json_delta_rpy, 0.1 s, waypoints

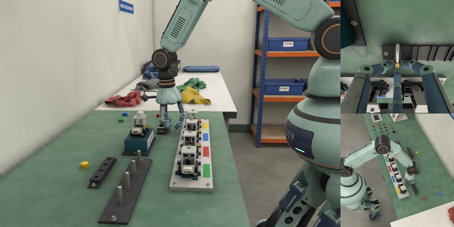R 422 -243 22, -7 2 -100, -70 -72 3, 24, tips 0 -20 147, 17 10 147, -17 10 147. Base. Camera 576 793 364, -14 -95 -27, -99 15 -2

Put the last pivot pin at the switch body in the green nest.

{"arm": {"position": {"x": 0.0, "y": 0.0, "z": -4.1}, "rotation": {"roll": 0.0, "pitch": 0.0, "yaw": -0.5}, "grip": 0.16, "thumb": {"thumb_x": 0.0, "thumb_y": 2.5, "thumb_z": 0.0}, "index": {"index_x": -2.5, "index_y": -1.4, "index_z": 0.0}, "middle": {"middle_x": 2.0, "middle_y": -1.4, "middle_z": 0.0}}}
